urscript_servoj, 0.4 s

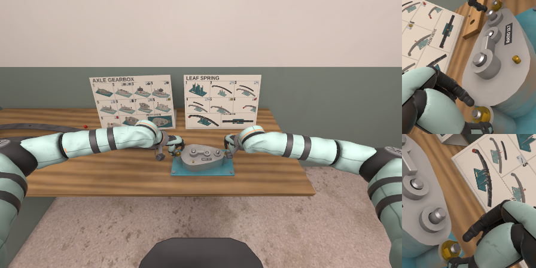R joints 63 54 -69 113 60 -74 84, 494 -122 89, 1 0 -100, 95 30 1, 15, tips 13 20 105, 13 58 105, 5 37 63. L joints 67 56 -74 107 74 -51 39, 488 103 87, 0 0 -100, -68 73 0, 17, tips 16 -19 104, 13 -60 104, 5 -37 57. Torso joints 279. Base. Head 0 41. Camera 124 0 587, 69 0 -73, 0 -100 0
servoj([1.0934, 0.9455, -1.2042, 1.9702, 1.0447, -1.2975, 1.4613]) # right
rq_move(207) # right
set_thumb([0.013, 0.020, 0.105]) # right
set_index([0.013, 0.058, 0.105]) # right
set_middle([0.005, 0.037, 0.063]) # right
servoj([1.1643, 0.9826, -1.2832, 1.8699, 1.2850, -0.8902, 0.6860]) # left
rq_move(201) # left
set_thumb([0.016, -0.019, 0.104]) # left
set_index([0.013, -0.060, 0.104]) # left
set_middle([0.005, -0.037, 0.057]) # left
set_torso([0.279])
set_base([0.000, 0.000, 0.0000])
set_head([0.0006, 0.7223])

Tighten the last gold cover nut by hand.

servoj([1.1094, 0.9835, -1.2287, 1.9306, 1.1313, -1.0666, 1.0628]) # right
rq_move(209) # right
set_thumb([0.013, 0.021, 0.105]) # right
servoj([1.1645, 0.9821, -1.2834, 1.8689, 1.2856, -0.8901, 0.6853]) # left
rq_move(206) # left
set_thumb([0.014, -0.019, 0.104]) # left
set_index([0.013, -0.058, 0.105]) # left
set_middle([0.005, -0.037, 0.061]) # left
set_base([0.000, 0.000, 0.0002])
